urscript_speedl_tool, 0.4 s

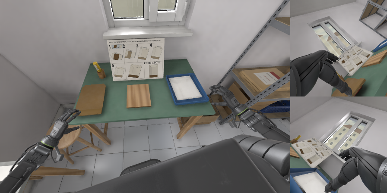R 376 472 355, -43 57 69, -31 -82 48, 81, tips 13 -11 103, 18 89 104, 4 90 105, -11 90 102, -24 88 86. L -347 512 229, 35 57 74, -25 82 -51, 81, tips 12 10 103, 18 -89 104, 4 -90 105, -11 -90 102, -24 -88 86. Base. Camera 633, 0 80 60, 100 0 0

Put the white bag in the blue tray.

halt
